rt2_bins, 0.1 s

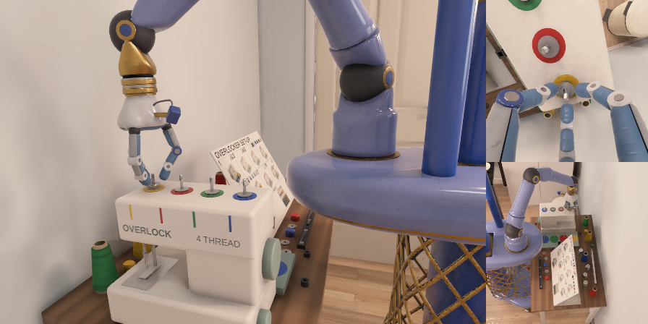R 445 284 268, -1 -1 -100, 77 64 -2, 26, tips 0 -22 146, 18 10 146, -18 10 146. Base. Camera 93 743 414, 33 -92 -23, -94 -33 -4

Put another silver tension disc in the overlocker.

0 126 123 138 128 128 132 206 128 128 128 128 128 128 128 128 128 128 128 128
